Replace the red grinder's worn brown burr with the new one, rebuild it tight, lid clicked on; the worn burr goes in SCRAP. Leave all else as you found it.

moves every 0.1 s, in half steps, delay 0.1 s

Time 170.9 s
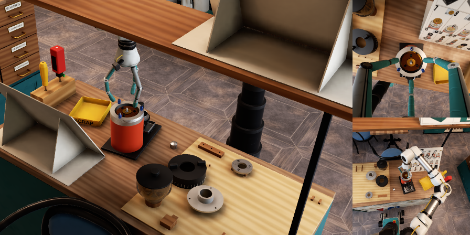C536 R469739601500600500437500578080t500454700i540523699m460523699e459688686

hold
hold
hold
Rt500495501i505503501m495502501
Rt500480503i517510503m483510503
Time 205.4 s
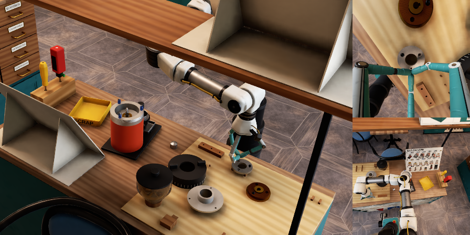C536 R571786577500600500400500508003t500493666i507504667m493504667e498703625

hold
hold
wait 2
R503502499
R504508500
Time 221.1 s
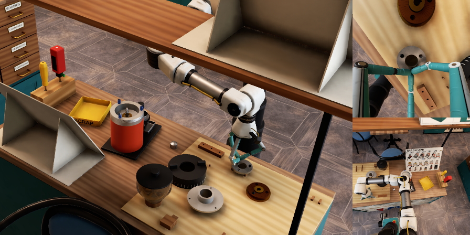C536 R572789577500600500400500508003t500493665i508503667m493503667e498704625

hold
R502500501t500502499i496499498m504497497
R502504501
R502508501
R502512501t500503499i495498498m505497497
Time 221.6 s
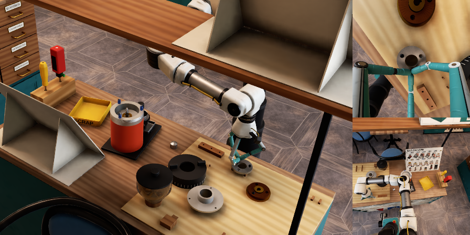C536 R572789577500600500400500508003t500493665i508503667m493503666e498704625

R502498501i494498497
Rm506496497
hold
Ri494497497
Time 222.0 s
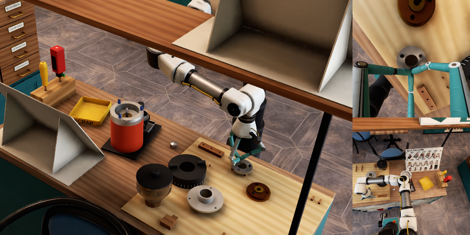C536 R572789577500600500400500508003t500493665i508503667m493503666e498704625

hold
hold
R502496501i496498498m505497497
R502494501
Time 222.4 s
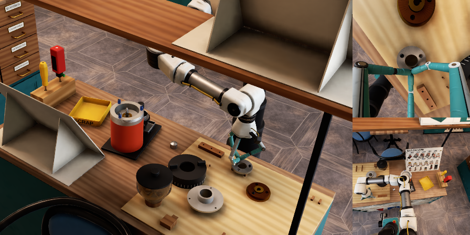C536 R572789577500600500400500509003t500493666i508503667m493503667e498704625

R499492502
R497494501
hold
hold
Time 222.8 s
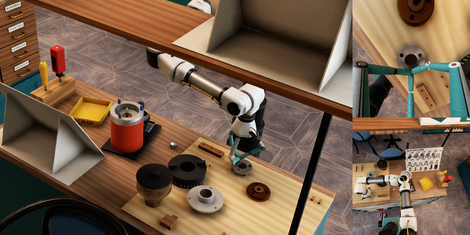C536 R571788577500600500400500509003t500493666i508503667m493503667e498704625

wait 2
R502500501
R502502501
R502506501m504498497
R502508501
R504508500
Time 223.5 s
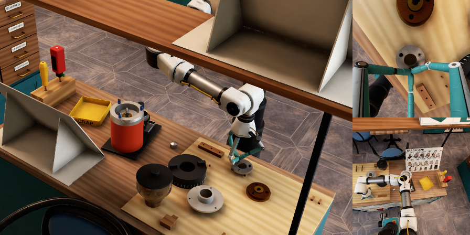C536 R571789577500600500400500509003t500493666i508503667m493503666e498704626

R502498501
Rt500504498i495498498m505497498
hold
hold
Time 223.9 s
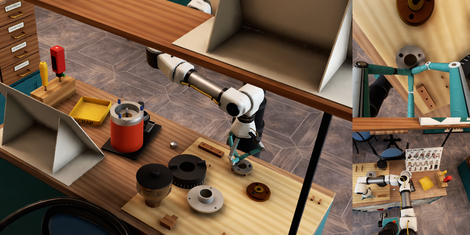C536 R571789577500600500400500508003t500493666i508503667m493503666e498704625

hold
hold
hold
Rt500503498i496498498m504498497
R504500502
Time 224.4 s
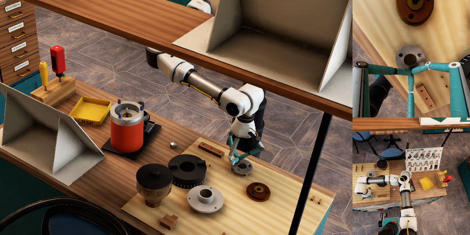C536 R571789577500600500400500509003t500493666i508503667m493504667e498704626

hold
Rm504498498
R504500502
hold
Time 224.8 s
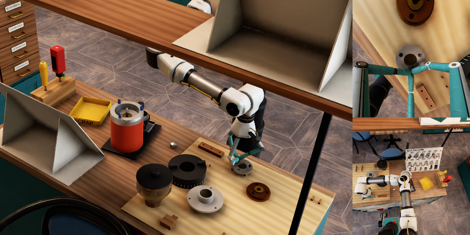C536 R571789577500600500400500509003t500493666i508503667m493504666e498704626

R503500499
hold
R503500497i495497498m505497498
Rt500504497m506497497
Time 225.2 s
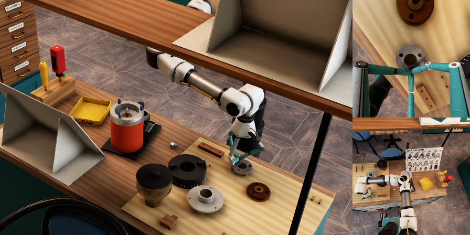C536 R571789577500600500400500508003t500493666i508503667m493504666e498704625

R504500500i494496497
hold
hold
R503498503
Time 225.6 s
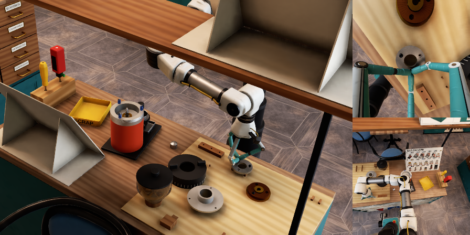C536 R571789577500600500400500509003t500493665i508503667m493504666e498704625

R503498503
R503500503
R504500502
R503500499
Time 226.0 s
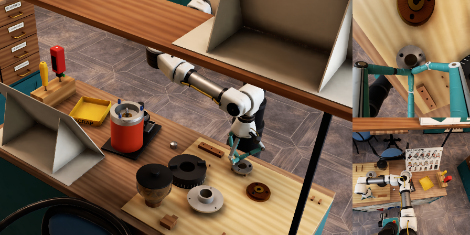C536 R571789577500600500400500508003t500493665i508503667m493504666e498704625

hold
R503500497
hold
hold
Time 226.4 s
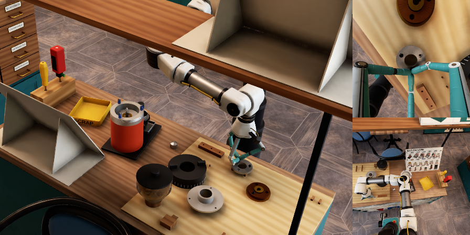C536 R571789577500600500400500509003t500493665i508503667m493504666e498704625

hold
R504498502
hold
hold
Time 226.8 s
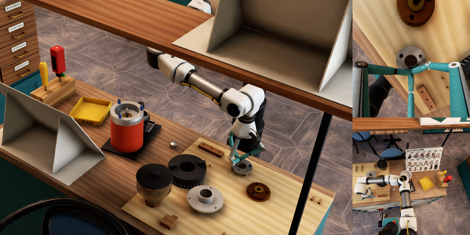C536 R571789577500600500400500508003t500493665i508503667m493504666e498704625

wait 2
R502502501
R502506501
R502510501
R504512502
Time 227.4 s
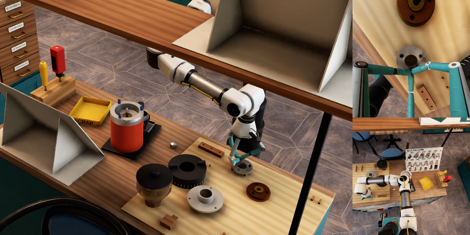C536 R571789577500600500400500509003t500493665i508503667m493504666e498704625

hold
R502498501
hold
hold
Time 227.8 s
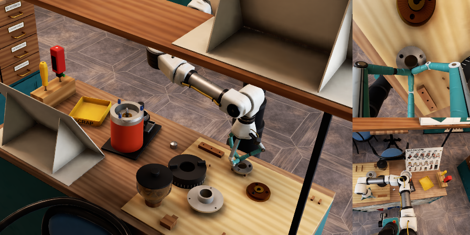C536 R571790577500600500400500509003t500493665i508503667m493504666e498704625

hold
hold
hold
Rt500502499i496498498m503498499
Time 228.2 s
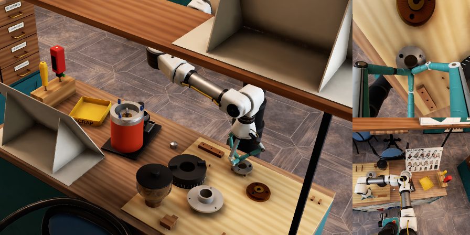C536 R571790577500600500400500509003t500493665i508503667m493504666e498704625

R504498502t500501500i499500500m501500500
Rt500499500i501500500m499500500
Rt500498500i502501500m498501500
Rt500497500i503501500
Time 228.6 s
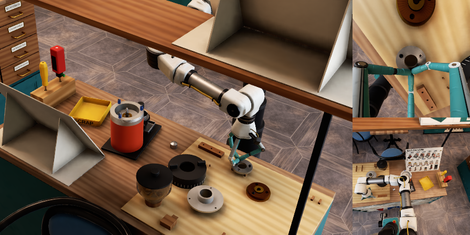C536 R571790577500600500400500509003t500493665i508503667m492504666e498704625

Rt500496501i503503500m497502500
hold
Rt500497502m498502501
hold
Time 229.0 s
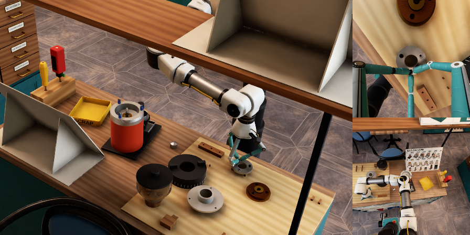C536 R571790577500600500400500508012t500489666i511506667m489506667e498704625

hold
R503492497500496500500
R504478491500486500500
R508466475500468500500
R512462455500442500500
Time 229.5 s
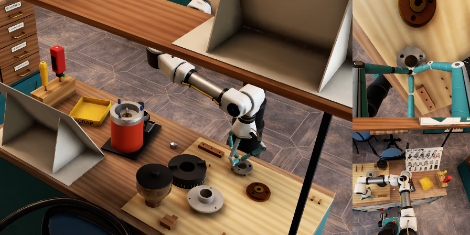C536 R572788576500600500400500502013t500487667i511506667m489507667e499703624

R517464436500414500500
R520468418500392500500
R524474408500378500500
R525480402498370499500
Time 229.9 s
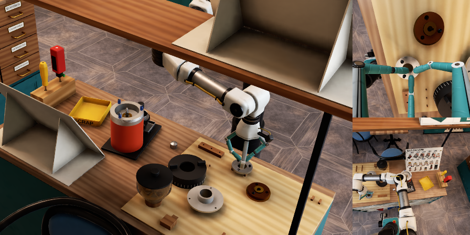C536 R574783564500600500411500453013t500487667i511506667m489507667e505698619

R525492400498368499500
R525506400498366499500
R524518404498372499500
R522522414497382501500
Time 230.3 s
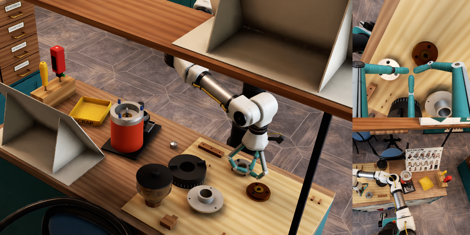C536 R578783549500600501463501407013t500487667i511506667m489507667e517696612

R518522428497400501500
R514516445497422501500
R511512463498446499500
R506506479
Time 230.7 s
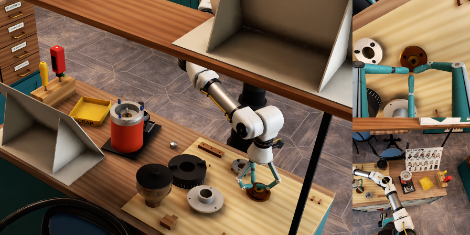C536 R580786539500600500509500400013t500487667i511506667m489507667e527697609

hold
hold
R502498501499498502500
hold
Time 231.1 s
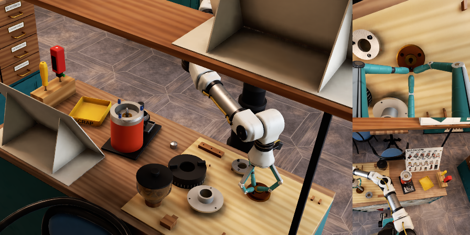C536 R580786537501600500515500401013t500487667i511506667m489507667e528698609

hold
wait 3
R501502503
R499506502
R498510504
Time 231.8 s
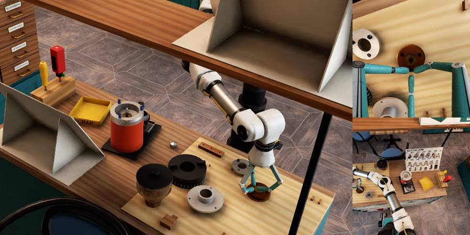C536 R580787537500600500515500401013t500487667i511506667m489507667e529698609

R499512502
R501512503
R502514501
R502514501
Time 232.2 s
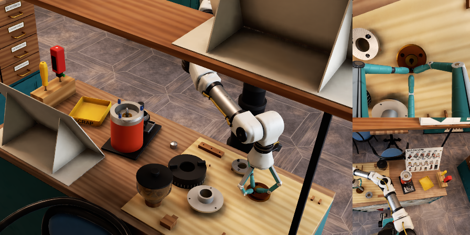C536 R580789538500600500515500401013t500487667i511506667m489507667e529699609

R502514501
R502512501
R504512502
R503510503
